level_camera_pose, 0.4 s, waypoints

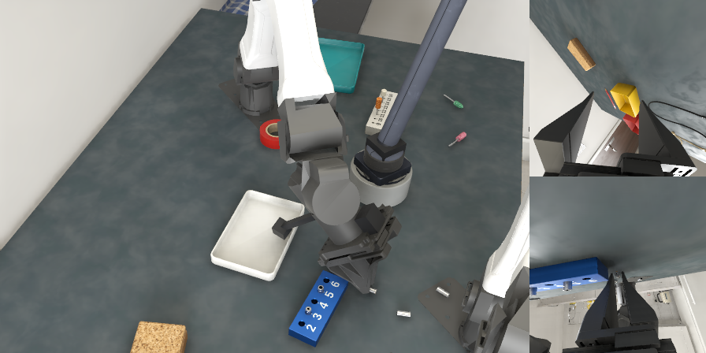R 142 695 508, 61 72 -33, 47 1 88, 14. L 98 580 244, -68 72 10, 43 51 -74, 75. Camera 709, 0 69 72, 100 0 0
R536674377561572467547501588014 L524645311432572510543551426075

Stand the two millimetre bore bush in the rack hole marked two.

R536673377561572467548499588000
